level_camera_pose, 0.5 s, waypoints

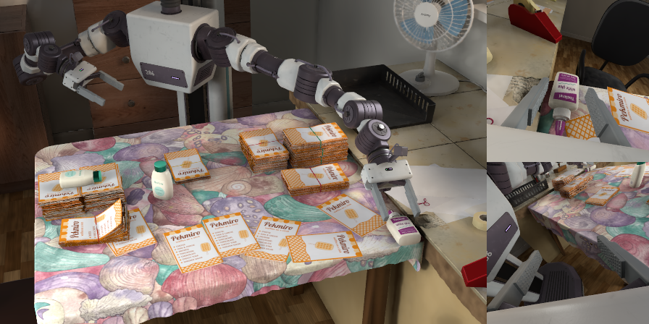R -439 805 1826, 85 42 -31, -35 3 -94, 104. L 346 855 1205, 17 43 -88, -98 0 -19, 66. Camera 902, -1 50 86, 100 2 0
R390701707585542469465503406104 L587714551517543412402500481066

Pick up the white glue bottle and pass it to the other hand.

L584720550518543411402500481066
